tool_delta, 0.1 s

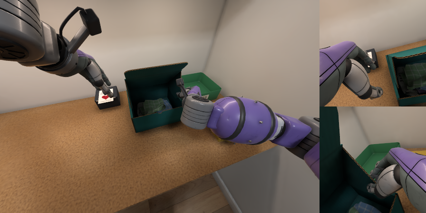R 90 304 378, -44 57 69, 84 0 54, 0, tips 15 41 123, 21 57 124, 4 54 125, -12 59 121. L -160 195 268, 25 96 14, 49 0 -87, 43, tips 15 -18 124, 21 -76 125, 4 -76 125, -13 -76 122. Base. Head 0 46. Camera 464, 0 72 70, 100 0 0

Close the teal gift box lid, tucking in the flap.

R500500501500500500500t499507498i500494498m500499500r500500500 L506490473496493514509t500504500i500497500m500497500r500496500 B500500500 E500501
